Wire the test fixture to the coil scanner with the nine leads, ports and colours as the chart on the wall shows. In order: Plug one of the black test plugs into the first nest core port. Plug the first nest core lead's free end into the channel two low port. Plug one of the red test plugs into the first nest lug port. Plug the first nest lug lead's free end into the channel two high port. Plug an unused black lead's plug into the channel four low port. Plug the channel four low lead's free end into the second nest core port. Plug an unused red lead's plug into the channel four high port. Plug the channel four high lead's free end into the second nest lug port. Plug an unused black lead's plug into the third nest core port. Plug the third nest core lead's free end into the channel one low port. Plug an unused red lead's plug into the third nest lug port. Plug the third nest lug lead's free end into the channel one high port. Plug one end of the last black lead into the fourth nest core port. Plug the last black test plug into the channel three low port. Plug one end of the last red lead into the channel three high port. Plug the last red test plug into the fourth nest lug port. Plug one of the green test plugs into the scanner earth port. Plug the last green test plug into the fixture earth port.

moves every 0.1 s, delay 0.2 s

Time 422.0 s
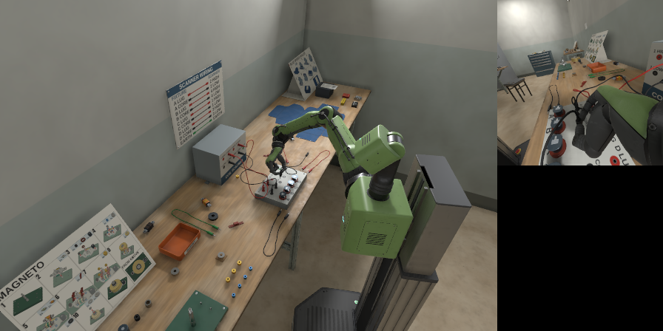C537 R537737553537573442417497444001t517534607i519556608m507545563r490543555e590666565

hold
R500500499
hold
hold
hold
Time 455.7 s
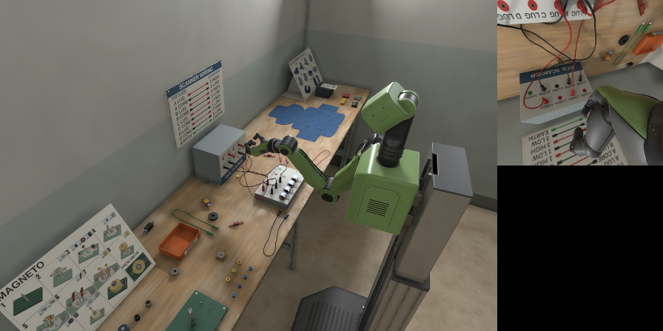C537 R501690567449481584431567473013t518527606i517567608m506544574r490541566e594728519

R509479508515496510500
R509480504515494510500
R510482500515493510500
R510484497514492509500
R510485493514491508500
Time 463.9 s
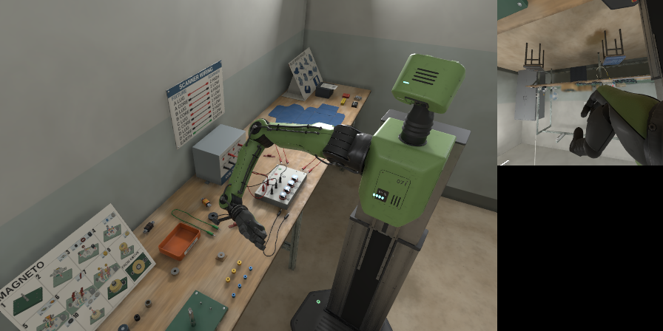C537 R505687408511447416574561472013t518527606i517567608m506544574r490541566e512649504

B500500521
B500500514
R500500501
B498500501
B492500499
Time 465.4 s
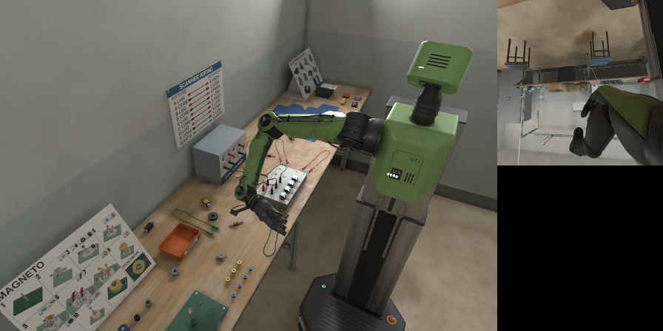C537 R526687432517447417576561477013t518527606i517567608m506544574r490541566e526649528

B432500500
B430500500
B429500500
B428500499
B428500499
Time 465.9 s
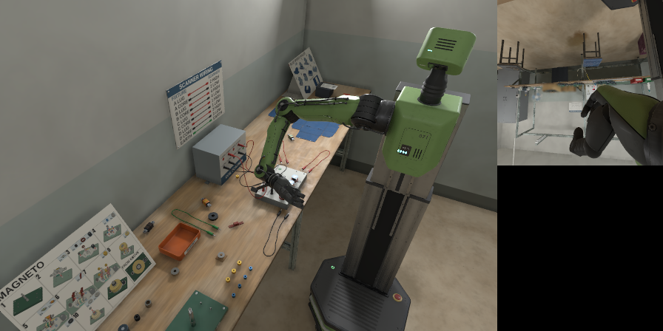C537 R546687464517447417576561477013t518527606i517567608m506544574r490541566e545649560

B429500500
B431500500
B434500500
B438500499
B441500499
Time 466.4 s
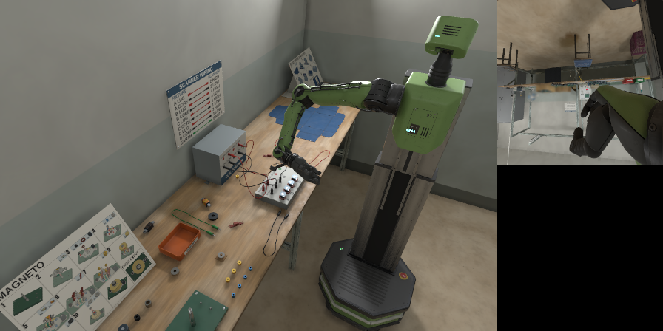C537 R565687497517447417576561477013t518527606i517567608m506544574r490541566e565649593

B446500500
B450500500
B456500500
B462500500
B469500500
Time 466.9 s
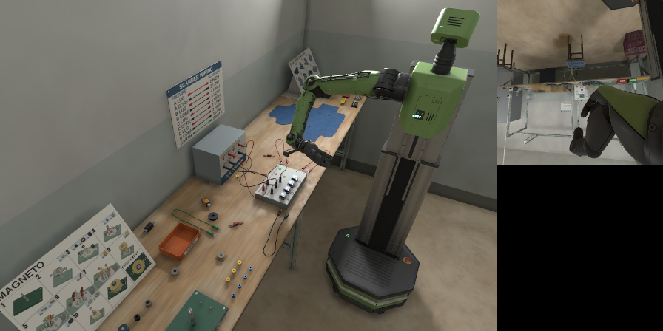C537 R580687522517447417576561477013t518527606i517567608m506544574r490541566e580649618

B476500500
B483500500
B490500500
hold
hold
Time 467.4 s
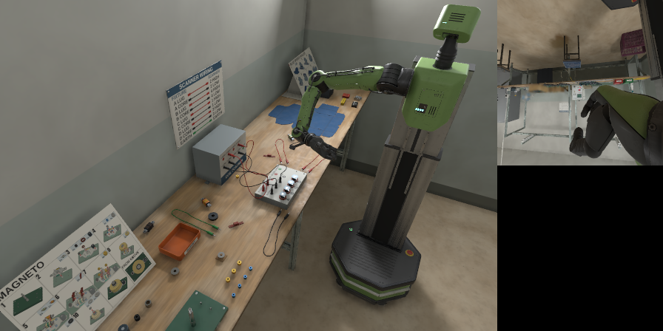C537 R587687533517447417576561477013t518527606i517567608m506544574r490541566e586649629

hold
R500503500
R501508501e500508500
R501512500e500513500
R500510499e500511500
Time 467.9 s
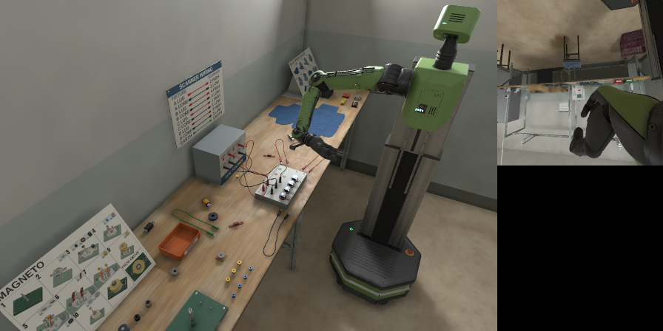C537 R586689532517447417575561477013t518527606i517567608m506544574r490541566e586650629

hold
hold
hold
hold
hold
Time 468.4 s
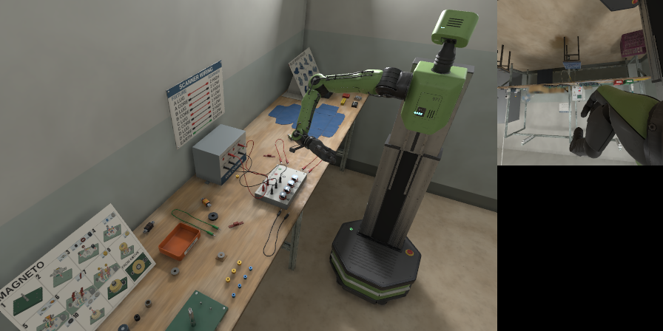C537 R586691532517447417576561477013t518527606i517567608m506544574r490541566e586653629

R498509509504500497500
R496519519508501495500
R495526527510502492500
R495529531512503490500
R495528531514503489500
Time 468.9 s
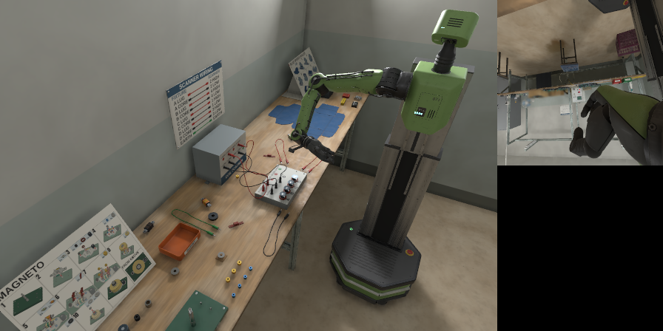C537 R585699539512455412580558481013t518527606i517567608m506544574r490541566e588652630

R495525529514503488500
R496522527513504488500
R496520525513504488500
R496518524513504487500
R495516523512504487500
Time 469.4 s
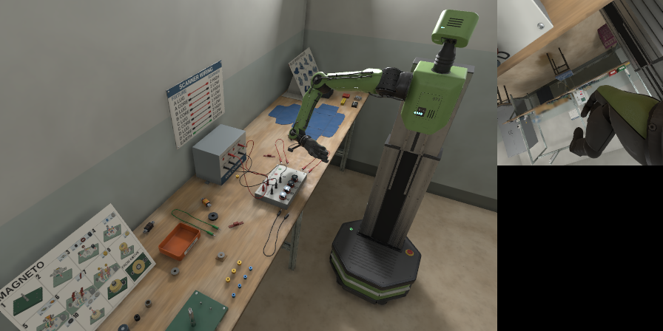C537 R581713555498478403590542489013t518527606i517567608m506544574r490541566e590652634

R495514521512504487500
R495513520512504487500
R495512520512504486500
R495511520512504486500
R495510520511505487500
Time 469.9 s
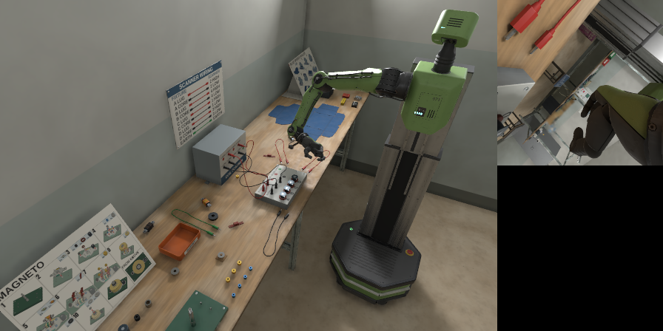C537 R578722566488503401597521489013t518527606i517567608m506544574r490541566e592651636

R495509519511505487500
R496508518511505486500
R496508518511505486500
R495507518511505486500
R496506518511505486500
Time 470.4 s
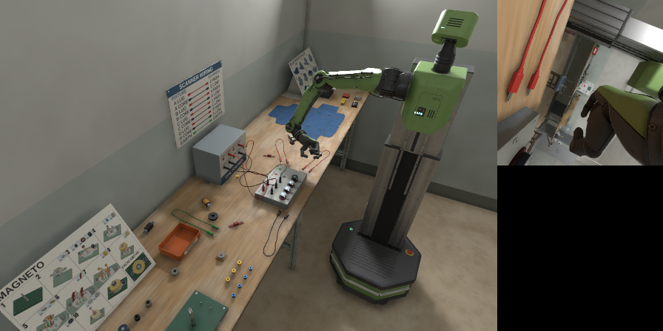C537 R575728577483528405598498482013t518527606i517567608m506544574r490541566e593651637

R496506517510506486500
R496507517510506487500
R497510516511507489500
R498514514511509491500
R499519510510510495500
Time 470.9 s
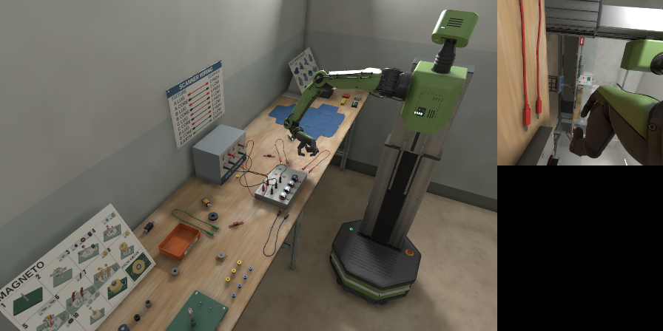C537 R573733587483551416593479468013t518527606i517567608m506544574r490541566e594650638

R501521506509510499500
R501520503507508502500
R501515501505506503500
R501508500503503502500
R500503500
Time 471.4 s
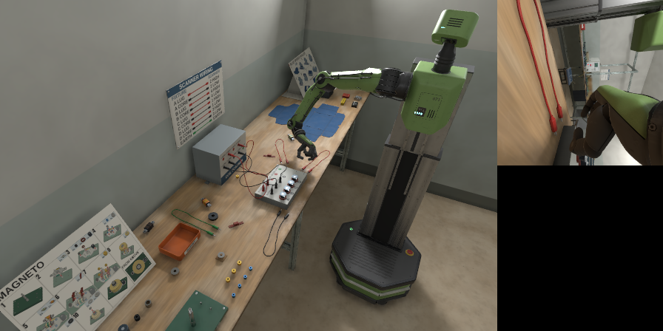C537 R572743591471562427586483451013t518527606i517567608m506544574r490541566e598653640

hold
hold
R500505499502501503500
R499510499504502506500
R499514500505503506500
R499516500507505506500
